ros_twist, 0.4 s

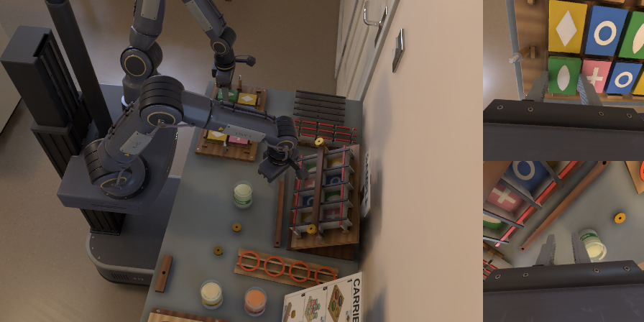R 522 -150 131, 0 0 -100, -64 -76 0, 26. L 331 240 52, 5 -6 -100, -6 -100 6, 48. Base. Camera 482 -830 1245, -5 55 -83, 99 11 1

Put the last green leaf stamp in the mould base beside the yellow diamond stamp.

right_twist: {linear: {x: 0.000, y: 0.000, z: 0.000}, angular: {x: 0.00, y: 0.00, z: 0.00}}
right_gripper: {position: 0.026}
left_twist: {linear: {x: -0.006, y: 0.009, z: -0.015}, angular: {x: 0.01, y: 0.05, z: 0.00}}
left_gripper: {position: 0.038}
cmd_vel: {linear: {x: 0.000, y: 0.000}, angular: {z: 0.000}}
